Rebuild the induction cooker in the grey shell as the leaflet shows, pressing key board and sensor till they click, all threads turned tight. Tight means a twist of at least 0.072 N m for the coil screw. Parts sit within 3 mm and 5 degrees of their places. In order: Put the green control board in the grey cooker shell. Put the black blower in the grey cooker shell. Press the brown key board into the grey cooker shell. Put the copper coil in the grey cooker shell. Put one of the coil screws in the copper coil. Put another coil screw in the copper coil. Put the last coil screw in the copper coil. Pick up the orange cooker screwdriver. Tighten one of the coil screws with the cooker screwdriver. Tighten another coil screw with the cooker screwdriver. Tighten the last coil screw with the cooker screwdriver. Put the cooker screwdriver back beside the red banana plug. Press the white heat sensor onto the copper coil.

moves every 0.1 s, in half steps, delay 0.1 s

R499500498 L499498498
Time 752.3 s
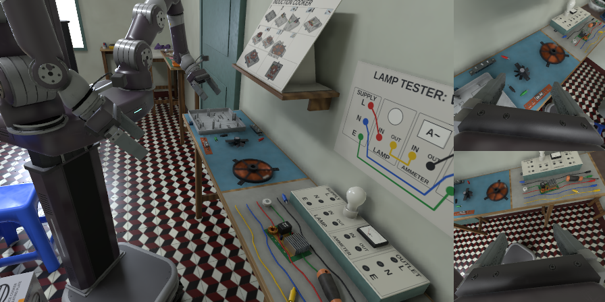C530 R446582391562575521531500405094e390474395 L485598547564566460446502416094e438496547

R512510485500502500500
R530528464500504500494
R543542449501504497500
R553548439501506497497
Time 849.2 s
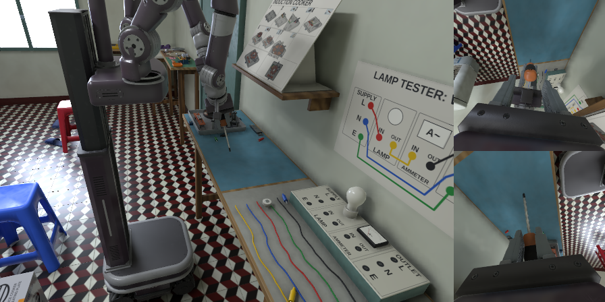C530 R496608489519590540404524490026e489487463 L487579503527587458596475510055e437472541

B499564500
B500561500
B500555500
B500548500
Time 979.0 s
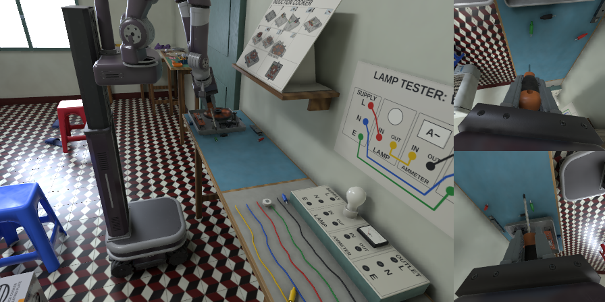C530 R482607531520591536404525490026e465485511 L481599537528586457596474511033e440486575

hold
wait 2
L498498501500500500524
hold
hold
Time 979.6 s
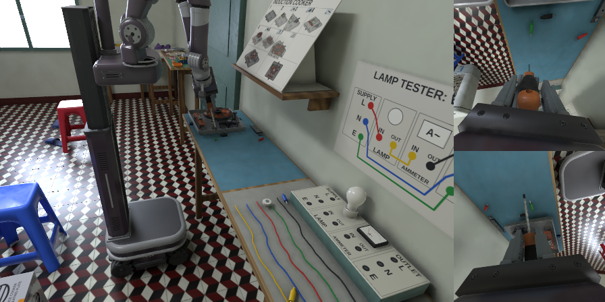C530 R482607531520591536404525490026e465485511 L481599537528586457596474511057e440486575

hold
L491482510
L483456523
L476434534
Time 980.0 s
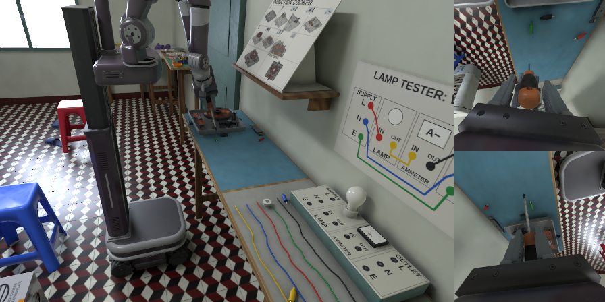C530 R482607531520591536404525490026e465485511 L480596538528586457596474511057e440485576

L472424540
L470430553498494501500
L473446569494484500500
L479464584490476501500
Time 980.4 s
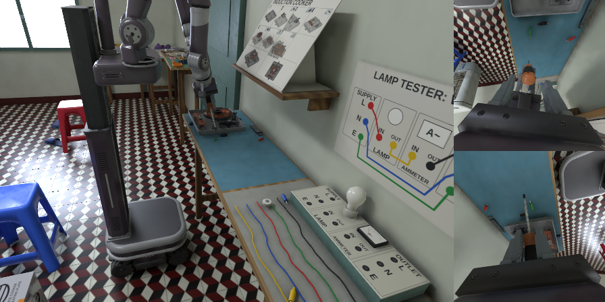C530 R482607531520591536404525490026e465485511 L475581548530585456595474515057e431471584

L481480596485470501500
L483490601484464502500
L483492603484464502500
L483494603484464502500
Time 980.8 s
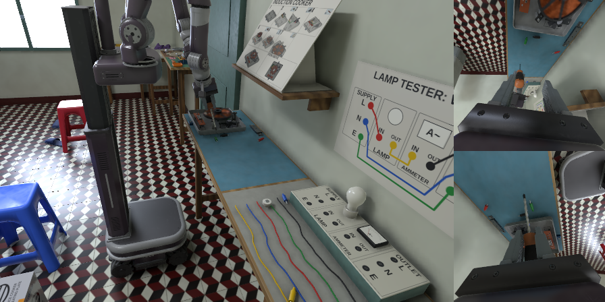C530 R482607532520591536404525490026e465485511 L471577569540580455589478540057e424466597

L485494603484462502500
L485494603485462501500e476504559
L485492603485462499500e470504559
L483492601484464502500
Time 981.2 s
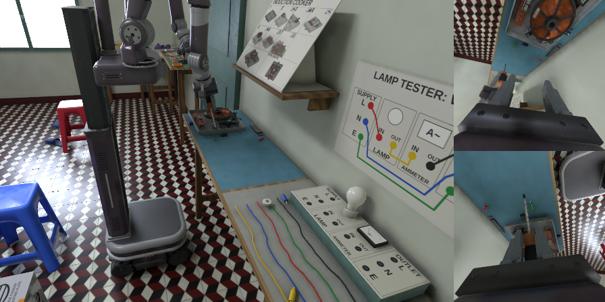C530 R482607532520591536404525490026e464485511 L468576592552574458574485565057e421466611

L483492603484464502500
Re502500499 L486494605484462502500e471506557
L486494605484462502500
L486494598485464501500
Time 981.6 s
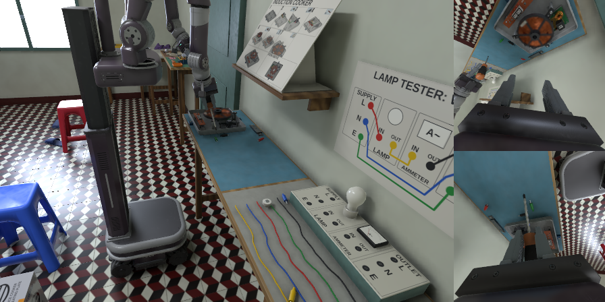C530 R482607532520591536404525490026e464485511 L465574615562569464554496584057e416467624

L487494589487468500500
L489496565492476501500
L494498530
hold
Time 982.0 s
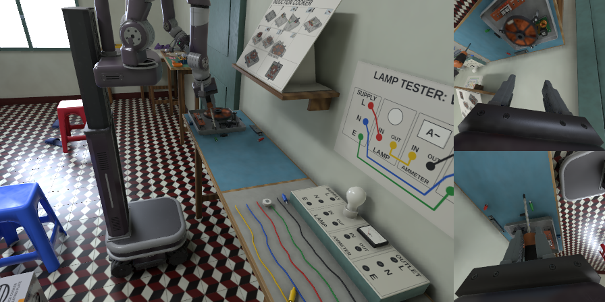C530 R482607532520591535404525490026e464485511 L462573632569567471536503593057e411468634

L500498500500500500500
hold
hold
hold
hold
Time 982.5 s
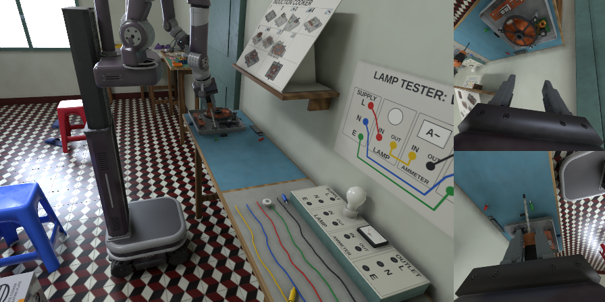C530 R482607532520591536404525490026e464485511 L462573632569567471536503593057e411468634

R499498498
L497498499
hold
hold
B500498500
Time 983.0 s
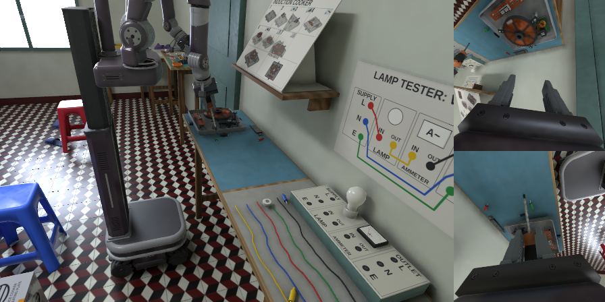C530 R482607532520591536404525490026e464485511 L462573632569567471536503593057e411468634

B500492500
B500483500
B500473500
B500465500
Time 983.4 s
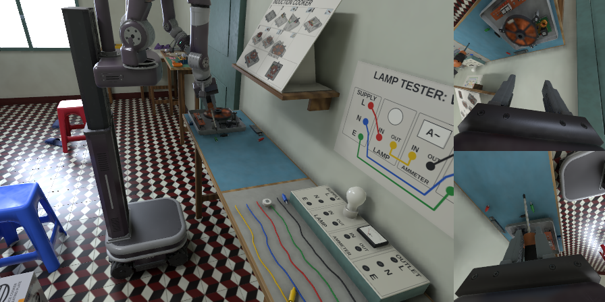C530 R483607529520592535404525490026e465485508 L463573630569567471536504593057e412468631

B499457499
B499450499
B500445500
B500441500
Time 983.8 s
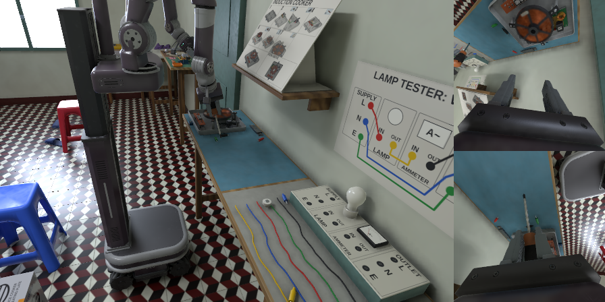C530 R488607510520591535404525490026e471485489 L469573611569567471536503593057e417468613

B499436499
B499434499
B500433499
B500432499
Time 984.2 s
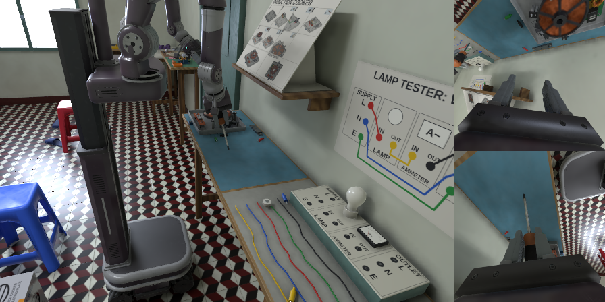C530 R496607484520591535404525490026e479485463 L477573584569567471536503593057e425468586

R499498498 B499433499
B499435500
B500440500
B500445499
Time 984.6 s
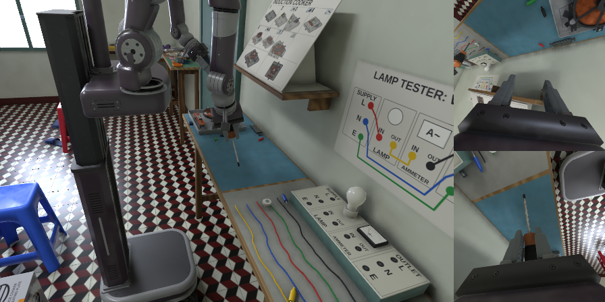C530 R505607454520591536404525490026e487485434 L486573555568567471536503593057e434468558

R497498503500500500500 B500450499
B500456500
B499464500
B499473500
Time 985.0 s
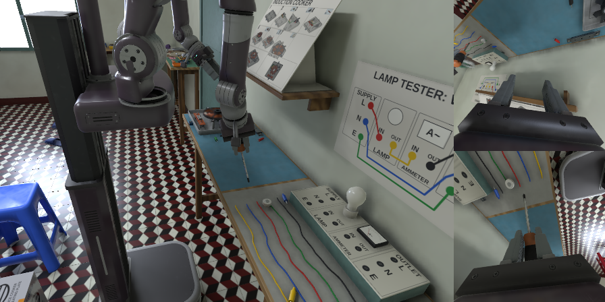C530 R512607432520591536404525491026e494485412 L493573533568567471536503593057e441468536

B500481500
B500490500
hold
hold
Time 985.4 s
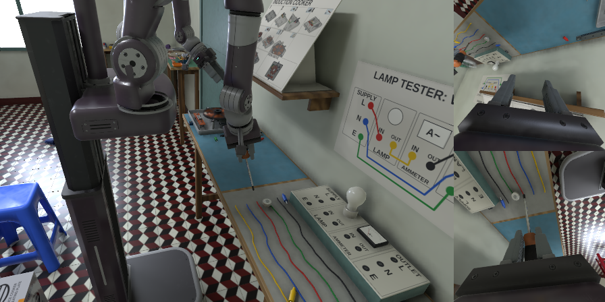C530 R514607423520591536404525491026e496485404 L495573524568567471536503593057e443468527

hold
hold
hold
R514510468492502501500
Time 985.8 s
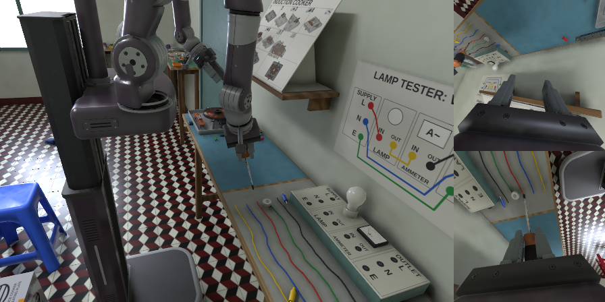C530 R514607424520591535404525491026e496485404 L495573525568567471536503593057e443468527

R530520441482502502500
R539526425475504502500
R544530415472504504500
R545530410470504504500
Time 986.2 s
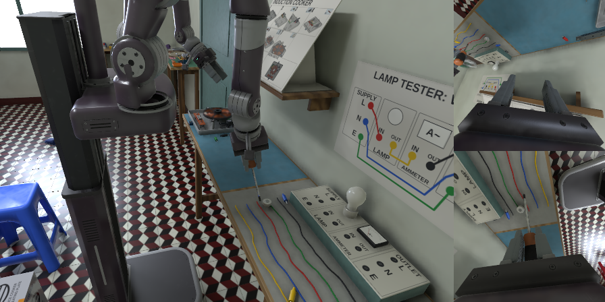C530 R519611413519595525403522489026e499488400 L495573525568567471536503593057e443468527

R547528409469504502500
R545528412469504502500
R545526412471506502500
R547526409471506502500
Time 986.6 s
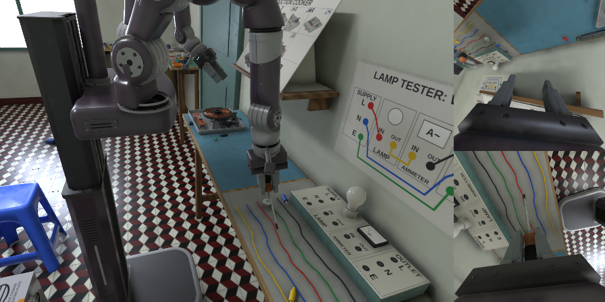C530 R529619394516599504402516487026e504494396 L495573525568567471536503593057e443468527

R545526410469504502500
R545524412469504502500
R547524411469504502500
R547524411469504502500
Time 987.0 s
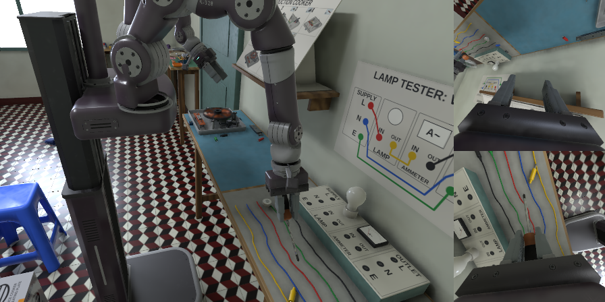C530 R540625374513597482401511488026e507504392 L495573525568567471536503593057e443468527

R547524411471504502500
R545524410471504502500
R545524412469504502500
R546522414469504502500
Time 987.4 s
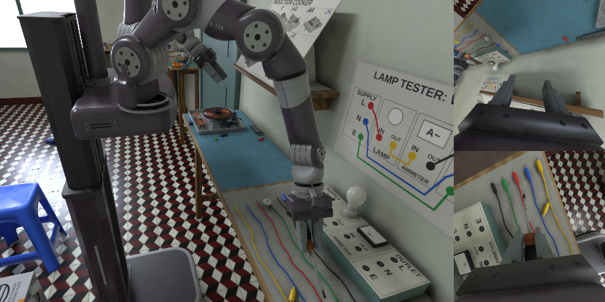C530 R550632355510592461401506489026e512518388 L495573525568567471536503593057e443468527

R544522415471502502500
R540520422473502501500
R534516435477502500500
R518508462485502499500
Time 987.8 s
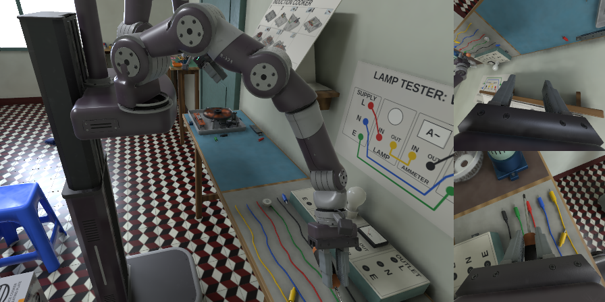C530 R560637336506582443400500490026e516535384 L495573525568567471536503593057e443468527

R504500488
hold
hold
hold
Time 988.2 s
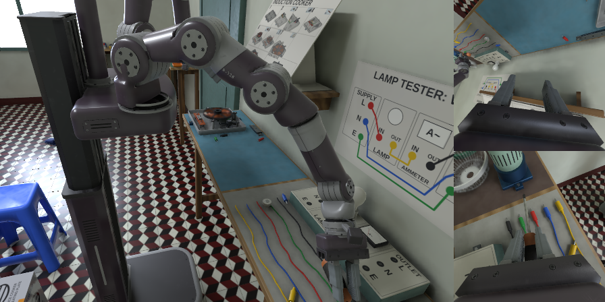C530 R562639331506578438400500491026e516541383 L495573525568567471536503593057e443468527

hold
R499524503498500501500
R498548505
R498544505
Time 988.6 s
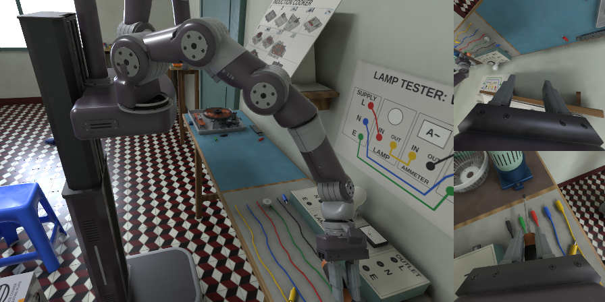C530 R562641332505578437400500491026e517543383 L495573525568567471536503593057e443468527

R499528504
R499522503
R496520501
R498508501
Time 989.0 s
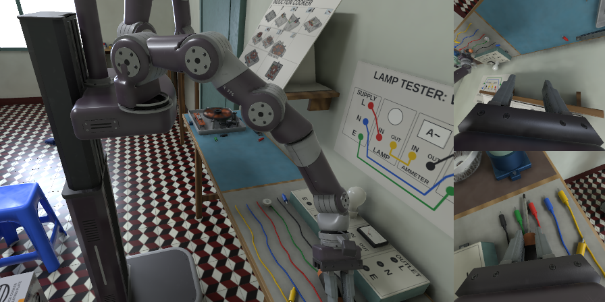C530 R562649332505578437400499491026e516552384 L495573525568567471536503593057e443468527

hold
R498502501500500500500
hold
hold
R498502501500500500520
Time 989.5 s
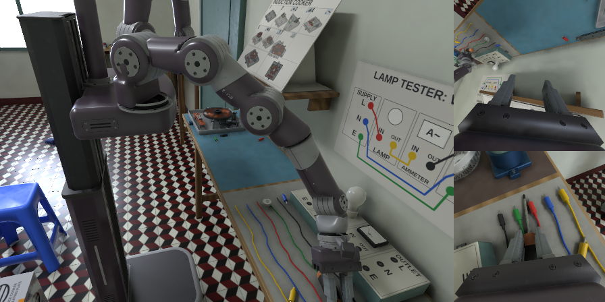C530 R562650332505577437400499491026e516554384 L495573525568567471536503593057e443468527

hold
R498500501
hold
R496484508
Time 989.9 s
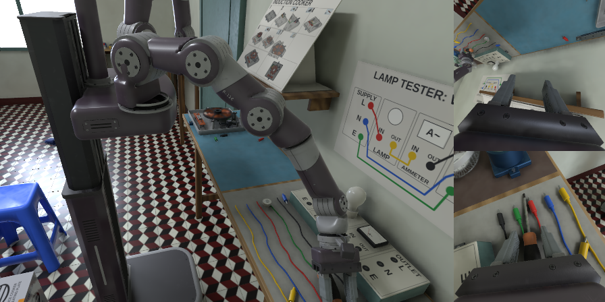C530 R562651332505577437400499491046e516554384 L495573525568567471536503593057e443468527

R495464521
R494450532
R495444534500498500500
R495452529497492499500
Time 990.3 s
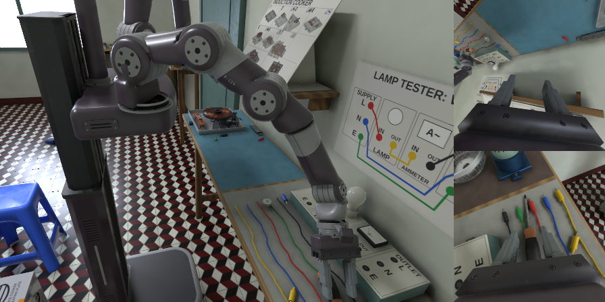C530 R562643337506577437400500491046e517546386 L495573525568567471536503593057e443468527

R499468522493482498500
R501486515491474499500
R501498510493472498500
R502504506492472496497
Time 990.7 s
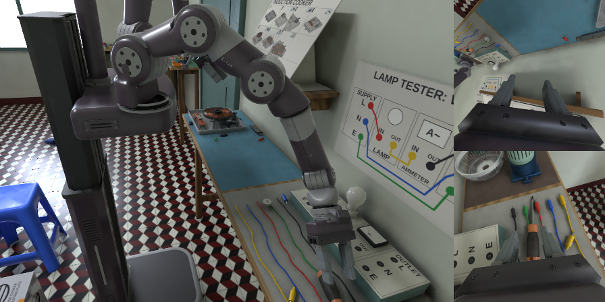C530 R562638341517574435403500475046e515538390 L495573525568567471536503593057e443468527

R504506505490470497497
R504506505490470497500
R504506505492470494500
R501504504494478496500
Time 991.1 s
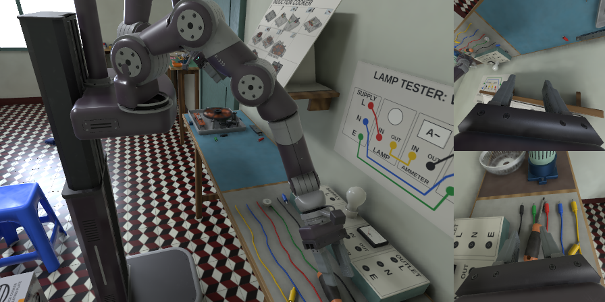C530 R564639343533569436411500454043e510540390 L495573525568567471536503593057e443468527

R499500503497490499500
hold
hold
B500501500
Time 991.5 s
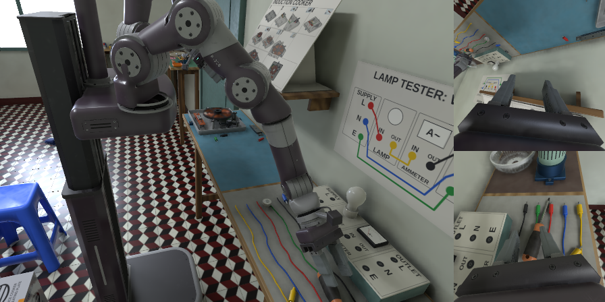C530 R564640343539568437415500448043e507541390 L495573525568567471536503593057e443468527

B500506500
B499514500
B498525500
B497535501
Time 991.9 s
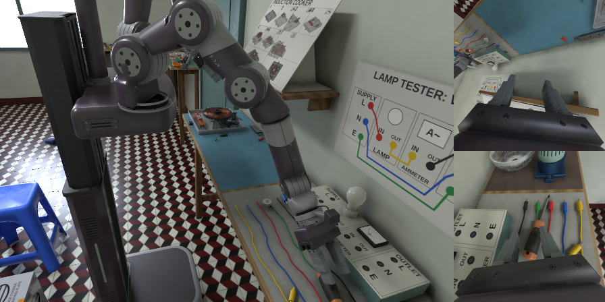C530 R563640346538568437415500448043e506541393 L494573528568567471536503593057e442468530

B496544501
B495551501
B495557500
B495562500
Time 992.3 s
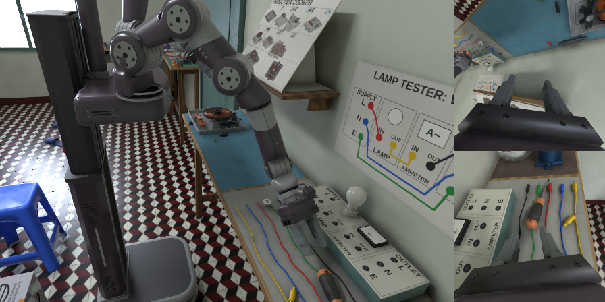C530 R555640367539568437415500447043e499541410 L485573548569567471536503593057e435468548

B494564501
B494565501
B494565501
B495563501
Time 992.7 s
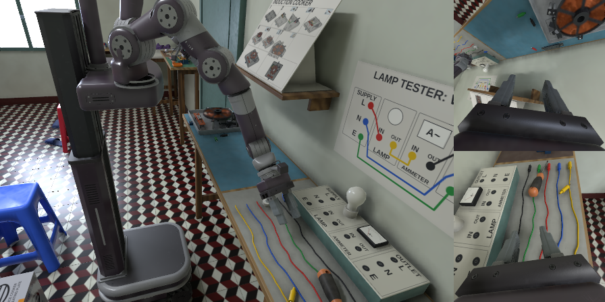C530 R544640394539567437415500447043e489541437 L474573575569567471536503593057e424468574

B495559501
B495554501
B496548501
B497539500
